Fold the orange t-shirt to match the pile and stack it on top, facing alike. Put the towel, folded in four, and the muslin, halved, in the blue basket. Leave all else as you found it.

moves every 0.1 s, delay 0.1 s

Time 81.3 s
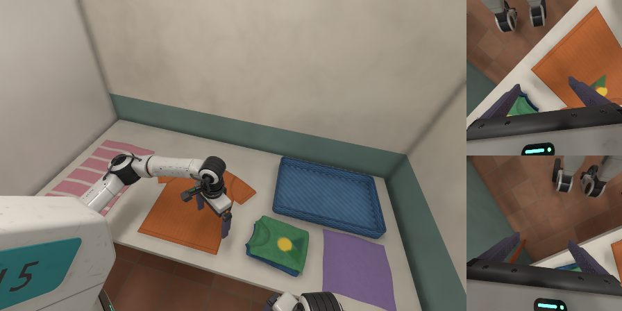C543 R552684277500600500434500575128e553645207 L499686359500600500434500575128e429641375

hold
B502500504
B508500513
B516500526
B523501540
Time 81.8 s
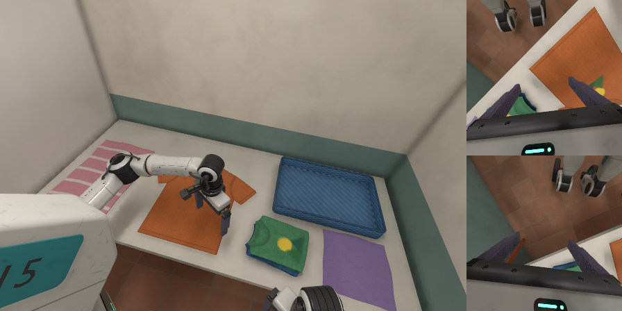C543 R553684284500600501431500573128e558645214 L497686363500600500431500572128e426641378

R500501502 L500501501 B529502551
L499500501 B535502560
L499500501 B539502566
R500500501 B542502571
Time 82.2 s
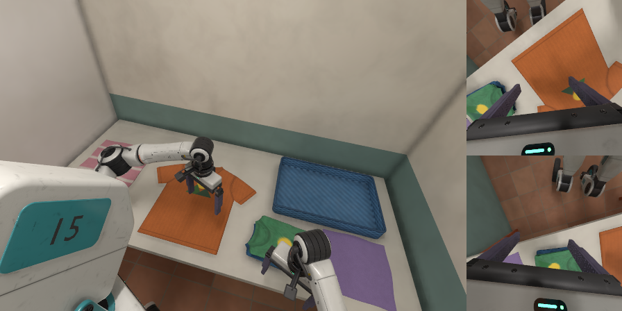C543 R555684317500600500419500559128e572645249 L486686385500600500419500559128e414641386

B543503574
B542503574
B540503570
B538502565
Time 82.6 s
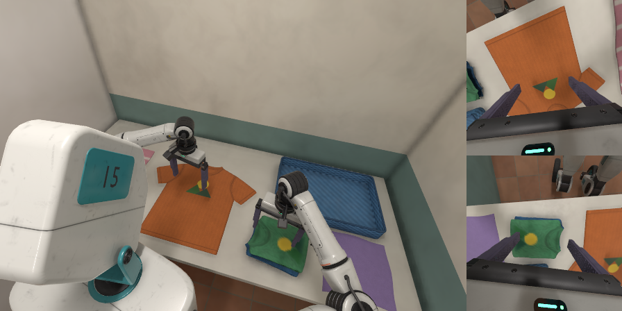C543 R551684353500600500409500542128e580645285 L470686406500600500409500542128e401641392

B533502557
B527502548
B521501536
R501499499 B514500524
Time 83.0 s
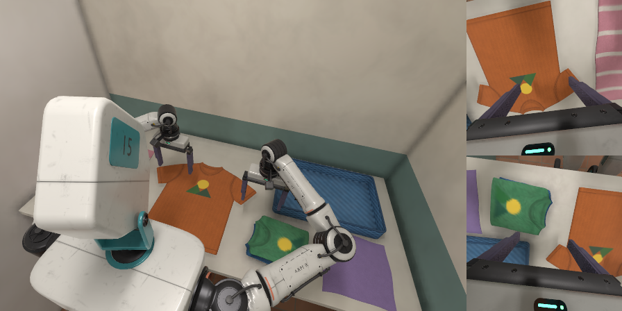C543 R541684384500600500403500525128e582645328 L452686422500600500403500525128e385641397

R502500499 L501500500 B506500511
R501500498 L501500499
hold
L501500500
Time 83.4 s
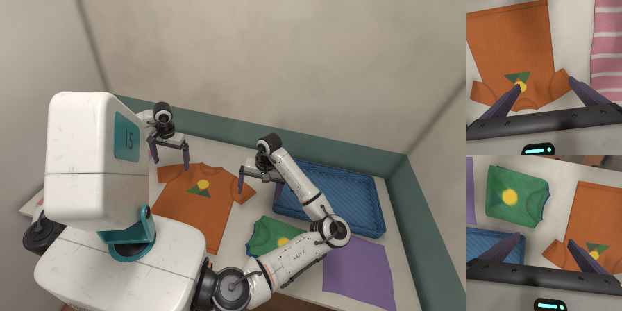C543 R540684387500600500403500524128e582645331 L450686423500600500403500523128e383641397

hold
hold
hold
R499501503500503500496 L500501502500497500496
R498503506500505500492e498496503 L501503503500495500492e499495499
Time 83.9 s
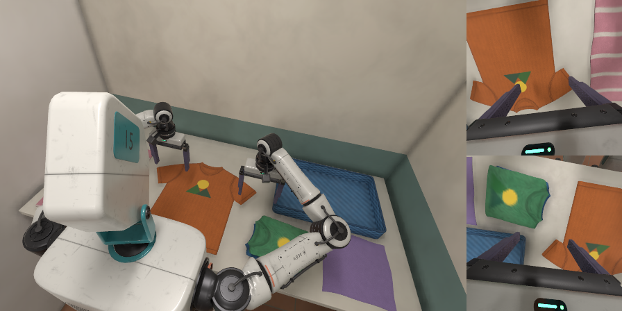C543 R540684387500600500403500524128e582645331 L450686423500600500403500523128e383641397

R497504508500507500500e498494503 L501504505500493500500e500493499
R497504509500509500496e497494504 L501504505500491500488e500494499
R496505510500510500500e496492505 L501505506500490500500e501493499
R495506512500511500496e496491505 L501506507500489500496e501492499
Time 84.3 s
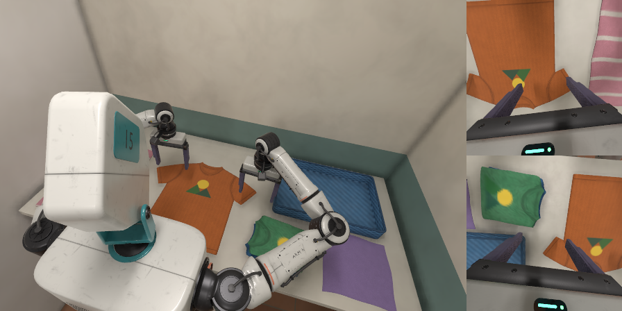C543 R539686391500600500407500536115e580642333 L450688426500600500401500511116e384638396

R495506513500512500500e495495507 L502506508500488500500e501495499
R495507514501513500496 L502506508500487500496
R494507514501514500500 L501507509500486500500
R494508515500514500496 L501507509500486500496
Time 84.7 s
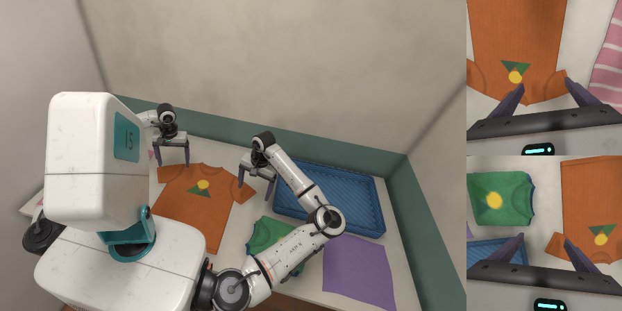C543 R537689396500600500414500550108e578641336 L451690429500600500400500494108e385637396

R494508516500515500500 L502508510500485500500
R494509517500516500496 L502508510501484500496
R494509518501516500500 L502508510501484500500
R493508518501517500496 L502508511500483500496
